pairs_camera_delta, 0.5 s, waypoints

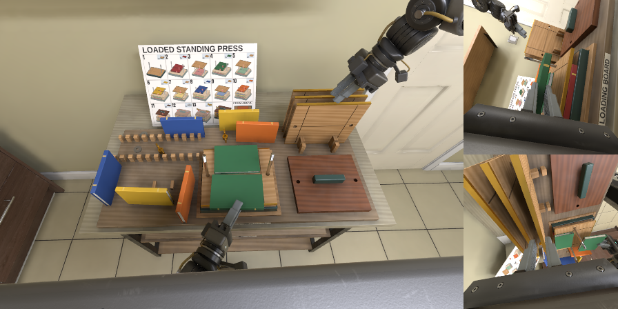R 312 -175 671, -47 49 73, 3 84 -54, 19. L 16 143 620, 49 -73 48, 4 57 82, 14. Base. Camera 722, 0 -55 -84

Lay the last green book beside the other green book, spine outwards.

R: position x=-1 y=+0 z=+0 | L: position x=+9 y=+9 z=+16 rotation rx=+2.0 ry=-3.5 rz=-1.0 grip=-7 | base forward=+0 left=+0 turn_left=+0.0
